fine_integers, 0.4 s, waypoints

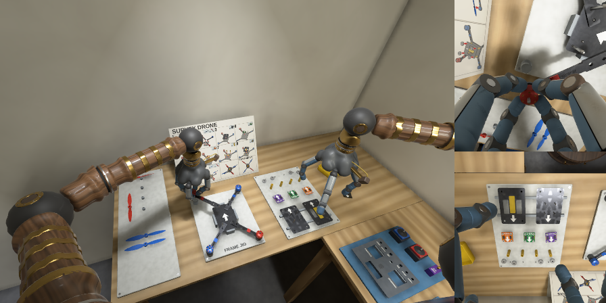R 475 -381 230, 0 0 -100, 71 71 0, 131, tips 0 -75 179, 146 0 157, 0 75 179, -146 0 157. L 673 80 105, 1 1 -100, -47 -88 -2, 22, tips 0 18 178, 20 0 178, 0 -24 178, -21 0 178. Base. Camera 116 170 852, 68 -28 -68, -33 -94 6
47470,-38060,23046,-12006,-29020,14,13104,0,-7543,17903,14633,1,15705,7,7522,17902,-14611,3,15734,67300,8033,10547,-30343,7508,-49,2165,0,1775,17789,1969,-5,17833,24,-2350,17808,-2099,42,17812,0,0,0

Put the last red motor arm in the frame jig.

47457,-38121,23063,-11995,-29057,-19,13215,0,-7601,17822,14621,1,15714,7,7563,17902,-14623,3,15713,68293,7134,10416,-30354,7539,-38,733,0,365,16943,-289,33,16459,7,-111,16613,235,-30,16435,-34,36,1
